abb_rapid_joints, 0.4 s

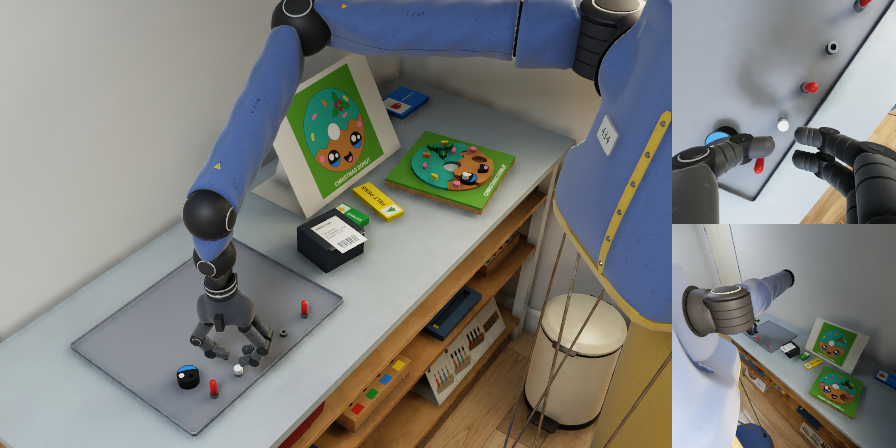R joints 88 28 -115 87 -65 4 -9, 794 -149 64, -7 3 -100, -93 36 7, 20, tips 0 -22 159, 15 21 160, -15 21 160. Torso joints 853. Camera 851 949 1276, -18 -76 -63, -98 22 1
MoveAbsJ [88.4,27.9,-114.5,87.3,-65.2,3.6,-9.1], vmax, fine, tool0;
g_MoveTo 20.3;
Set_thumb [0.0,-22.0,158.6];
Set_index [15.2,20.9,160.4];
Set_middle [-15.2,20.8,160.0];
Set_torso [852.7];

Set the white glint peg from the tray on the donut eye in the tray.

MoveAbsJ [87.9,27.7,-114.6,87.0,-64.9,3.4,-9.3], vmax, fine, tool0;
g_MoveTo 20.1;
Set_thumb [0.0,-21.8,158.5];
Set_index [15.2,21.0,160.4];
Set_middle [-15.2,20.9,159.9];
